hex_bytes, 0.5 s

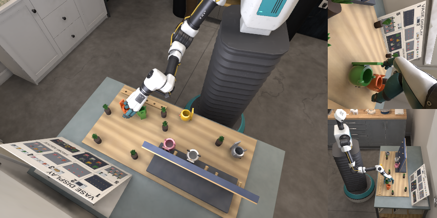R -173 840 496, -53 81 23, -40 0 -92, 87, tips 14 -4 124, 24 97 126, 6 97 126, -10 40 66, -22 39 60. Base. Camera 914, -1 86 50, 100 1 0

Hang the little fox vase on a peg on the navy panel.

80E7E98C07BF7EF7C936280C8638058007CB8008007CB800800800800800800800800800800
